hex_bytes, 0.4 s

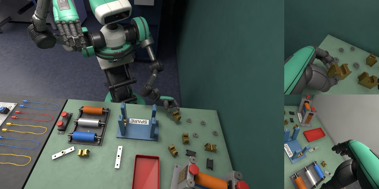R -240 313 528, 0 100 0, 41 0 -91, 96, tips 15 -12 123, 21 106 124, 4 106 125, -13 107 122, -28 104 102. L 210 775 477, 41 57 -71, -87 0 -50, 21, tips 15 -31 124, 23 -66 125, 7 -67 125, -10 -42 56, -22 -42 51. Base. Camera 849, 1 78 62, 100 -1 0

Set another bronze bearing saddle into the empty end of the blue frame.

800800800800800800000800800800800800800800800800800800800800800800B0B92563A6BB91C8C6F00800800800800800800800800800800800800800800800800800800
